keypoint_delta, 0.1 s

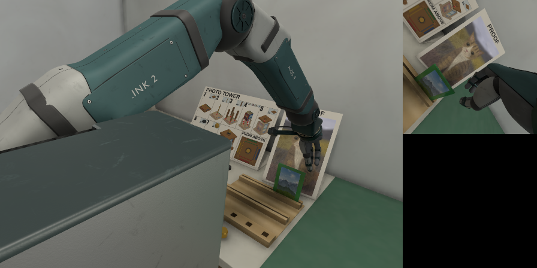R 358 369 676, 24 97 -7, 56 -8 82, 23, tips 15 28 125, 21 65 125, 4 65 125. Base. Camera 535, 2 39 92, 100 -5 0

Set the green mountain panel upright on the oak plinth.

R500500501502500503497501495t500500500i500500500m500500500 B555499470
